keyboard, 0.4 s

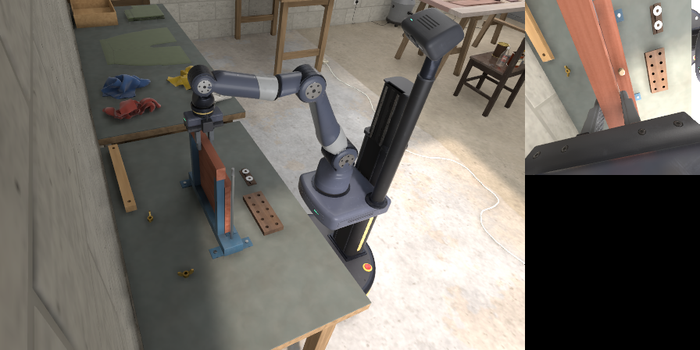R -137 701 918, 0 100 0, 90 0 43, 28. Base. Camera 1789, 5 67 75, 100 -7 0

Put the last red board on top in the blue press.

> d18 r9 w8 x28
